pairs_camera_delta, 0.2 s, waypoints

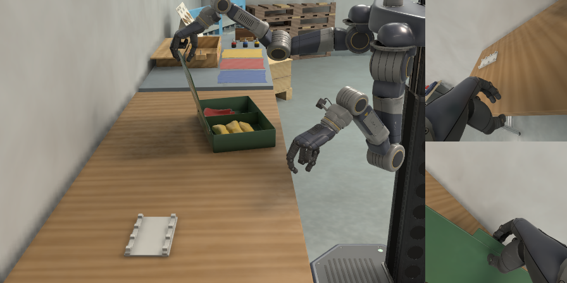R -108 -309 1794, -13 93 35, -98 -6 -21, 22, tips 15 28 124, 23 65 126, 6 65 125, -10 40 66, -21 39 60. L 255 75 1401, -12 94 32, 92 -1 39, 32, tips 15 -24 124, 24 -70 125, 7 -70 125, -10 -41 66, -22 -39 60. Base. Camera 1542, -4 -92 -38

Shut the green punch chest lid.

R: position x=+8 y=-4 z=+1 rotation rx=+0.2 ry=-0.7 rz=-0.2 grip=-1 thumb thumb_x=+0 thumb_y=+0 thumb_z=+0 index index_x=+0 index_y=+0 index_z=+0 middle middle_x=+0 middle_y=+0 middle_z=+0 ring ring_x=+0 ring_y=+0 ring_z=+0 little little_x=+0 little_y=+0 little_z=+1 | L: position x=+0 y=-1 z=+0 grip=+1 thumb thumb_x=+0 thumb_y=+0 thumb_z=+0 index index_x=+0 index_y=+0 index_z=+0 middle middle_x=+0 middle_y=+0 middle_z=+0 ring ring_x=+0 ring_y=+0 ring_z=+0 little little_x=+0 little_y=+0 little_z=-1 | base forward=+0 left=+1 turn_left=+0.0
